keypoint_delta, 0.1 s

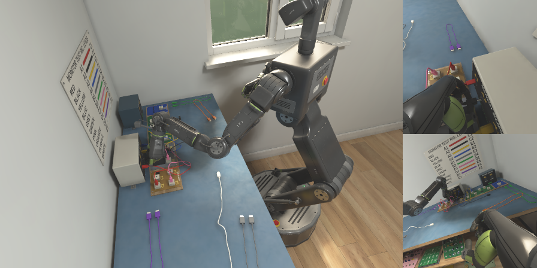R 215 765 1179, -13 50 -86, -99 0 15, 9, tips 18 30 106, 18 64 108, 7 43 74, -10 40 66, -21 39 59. L -330 835 820, -52 83 19, -21 -35 91, 2, tips 17 -34 106, 19 -57 109, 6 -45 63, -10 -43 55, -22 -42 50. Base. Camera 898, -6 65 76, 100 9 0

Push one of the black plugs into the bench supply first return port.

R500500500504500499495500501t500499500i500500500m500500500r500500499l500500500 L499501499500501496498498504t501492496i501509495m500500500r500500500l500500500 B500500500
